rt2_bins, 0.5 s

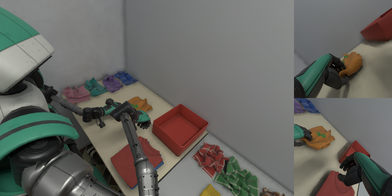R 409 -159 147, 0 0 -100, 99 17 0, 15, tips 15 32 124, 21 62 125, 4 62 125, -12 63 122, -28 64 109. L 452 60 36, 57 0 -82, -82 0 -57, 24, tips 15 -28 124, 21 -66 125, 4 -66 125, -13 -67 121, -28 -69 109. Base. Camera 110 -499 707, 55 54 -63, 74 -67 8

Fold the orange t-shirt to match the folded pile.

0 143 132 127 127 130 131 202 128 126 128 128 130 128 128 130 128 128 130 128 128 130 128 124 130 148 128 141 120 173 128 128 128 128 128 128 128 128 128 128 128 128 128 128 128 128 128 128
